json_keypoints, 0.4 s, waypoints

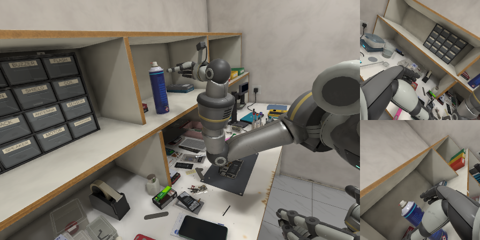R 636 -419 1260, 87 -49 -1, -49 -87 2, 81, tips 13 -11 103, 18 89 104, 4 89 105, -11 90 102, -23 88 86. L 542 112 1116, -1 -95 -32, -99 -3 13, 81, tips 13 10 103, 18 -89 104, 3 -89 105, -11 -90 102, -24 -88 86. Camera 721 241 1316, -11 -92 -37, -98 17 -12
{"right": {"points": [531.5, -359.2, 1261.3, 660.6, -374.9, 1258.5, 610.9, -462.3, 1260.9], "thumb": [13.1, -10.8, 103.1], "index": [18.1, 89.0, 104.3], "middle": [3.6, 89.5, 105.4], "ring": [-10.8, 89.6, 102.3], "little": [-23.2, 87.7, 85.8]}, "left": {"points": [543.4, 225.7, 1153.9, 491.8, 110.5, 1122.5, 591.5, 113.4, 1109.1], "thumb": [12.6, 10.3, 103.3], "index": [17.7, -89.0, 104.3], "middle": [3.3, -89.5, 105.3], "ring": [-10.6, -90.1, 102.1], "little": [-23.6, -87.9, 85.7]}}

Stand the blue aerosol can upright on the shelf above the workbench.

{"right": {"points": [530.2, -354.2, 1263.2, 659.3, -369.9, 1260.4, 609.5, -457.3, 1262.8], "thumb": [13.1, -10.9, 103.0], "index": [18.0, 89.2, 104.2], "middle": [3.6, 90.0, 105.3], "ring": [-10.7, 89.7, 102.2], "little": [-23.2, 87.4, 86.2]}, "left": {"points": [543.2, 225.7, 1154.2, 491.6, 110.5, 1122.7, 591.3, 113.4, 1109.4]}}
